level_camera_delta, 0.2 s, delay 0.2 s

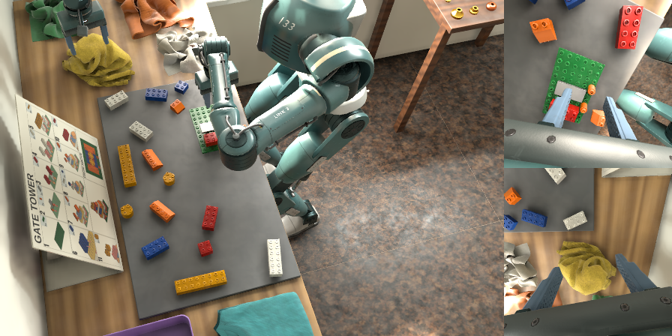R -393 1159 1065, -1 100 -1, -88 -1 -47, 82. L -40 1273 977, 1 100 0, 90 -1 43, 50. Base. Camera 1373, 4 86 51, 100 -5 0

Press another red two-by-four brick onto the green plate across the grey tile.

R500499500500500500500 L501527588499484500500 B500500500
